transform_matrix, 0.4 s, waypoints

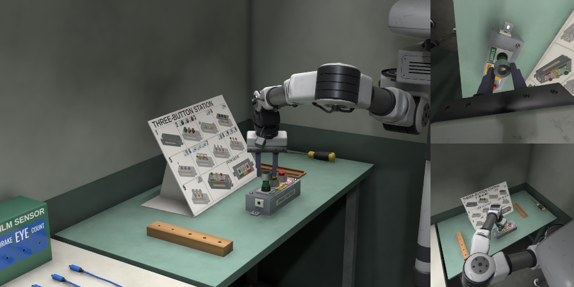R 594 102 111, 8 -15 -99, 87 50 0, 34. Camera -209 1552 675, 54 -80 -28, -83 -56 -1
matrix: -0.495 0.865 0.081 0.594 0.852 0.502 -0.149 0.102 -0.169 -0.005 -0.986 0.111; gripper: 0.034

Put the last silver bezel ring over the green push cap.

matrix: -0.492 0.867 0.081 0.595 0.854 0.499 -0.148 0.103 -0.169 -0.003 -0.986 0.104; gripper: 0.015
